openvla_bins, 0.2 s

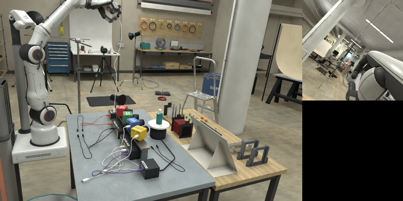R -219 -540 1494, 61 63 48, 70 -71 4, 2, tips 24 50 154, 26 81 156, 9 64 89, -14 61 79, -31 60 72. Base. Camera 836, 8 -95 -31

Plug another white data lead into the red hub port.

99 120 146 128 127 131 0 128 128 128 128 128 128 128 128 128 128 128 128 128 128 128 128 128 128
